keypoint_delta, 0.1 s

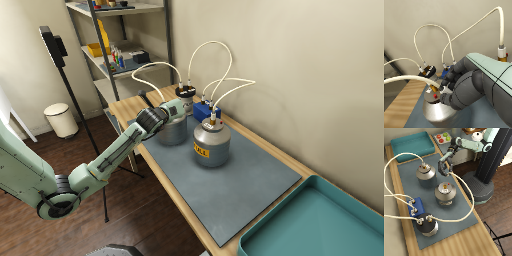R -121 450 746, -36 52 78, 90 -5 44, 16, tips 19 36 148, 31 71 150, 8 72 150, -13 51 67. Base. Camera 712, -1 61 79, 100 2 0

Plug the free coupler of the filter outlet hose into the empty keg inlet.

R503503521505466521478468507t501514496i498492497m500494498r500500500 B500500500
